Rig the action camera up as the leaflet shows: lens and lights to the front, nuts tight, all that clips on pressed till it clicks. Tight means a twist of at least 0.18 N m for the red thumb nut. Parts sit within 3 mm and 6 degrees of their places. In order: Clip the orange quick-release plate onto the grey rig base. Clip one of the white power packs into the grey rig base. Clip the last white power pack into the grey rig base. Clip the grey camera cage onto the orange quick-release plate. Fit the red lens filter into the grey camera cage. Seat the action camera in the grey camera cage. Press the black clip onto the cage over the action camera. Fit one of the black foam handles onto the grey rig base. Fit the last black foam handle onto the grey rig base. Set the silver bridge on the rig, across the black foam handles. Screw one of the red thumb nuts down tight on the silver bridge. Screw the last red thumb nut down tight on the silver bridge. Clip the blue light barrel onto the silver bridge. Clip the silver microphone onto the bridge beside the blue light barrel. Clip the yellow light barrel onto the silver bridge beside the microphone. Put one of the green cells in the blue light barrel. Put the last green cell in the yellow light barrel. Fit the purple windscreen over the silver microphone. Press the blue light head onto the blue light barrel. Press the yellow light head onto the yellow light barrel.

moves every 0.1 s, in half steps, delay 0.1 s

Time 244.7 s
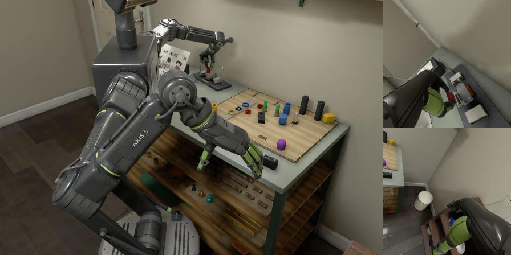C533 R517612378499600500600501499096t515488623i521606624m504606625r487607622l472604602e440614362 L521675676501600500557499418013t516472624i515434625m506455563r489457556l478458551e466606627

hold
L499498498500502500500
hold
L500498500
L500500500
L502506499502502499500
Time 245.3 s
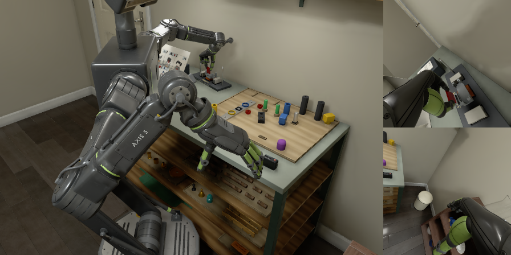C533 R517612378499600500600501499096t515488623i521606624m504606625r487607622l472604602e440614362 L521675676500600500557500418013t515472624i515434625m506455563r489457556l478458551e467606627

L503512498503502498500
L501514497
L499514498502502499500
L500514500
L500510500
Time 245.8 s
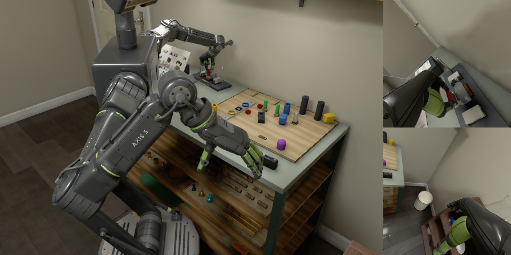C533 R517612378499600500600501499096t515488623i521606624m504606625r487607622l472604602e440614362 L522679676501600502556501417013t515472624i515434625m506455563r489457556l478458551e467606627

L502506499
hold
hold
hold
L500488500
